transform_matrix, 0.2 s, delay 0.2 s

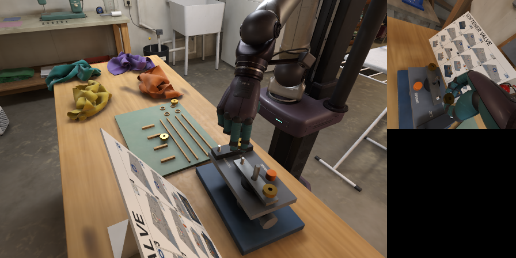R 512 284 165, 0 0 -100, 76 65 0, 20, tips 14 28 124, 25 63 126, 6 64 125, -10 43 56, -22 41 51. Base. Camera 793 585 492, -38 -71 -59, -89 46 1
matrix: -0.646 0.763 -0.002 0.512 0.763 0.646 -0.002 0.284 -0.001 -0.003 -1.000 0.165; gripper: 0.020; thumb: 0.014 0.028 0.124; index: 0.025 0.063 0.126; middle: 0.006 0.064 0.125; ring: -0.010 0.043 0.056; little: -0.022 0.041 0.051
base: 0.000 0.000 0.000

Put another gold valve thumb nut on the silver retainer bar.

matrix: -0.646 0.763 -0.001 0.508 0.763 0.646 0.002 0.298 0.002 0.000 -1.000 0.151; gripper: 0.005; thumb: 0.017 0.040 0.121; index: 0.023 0.056 0.124; middle: 0.006 0.060 0.124; little: -0.021 0.041 0.052
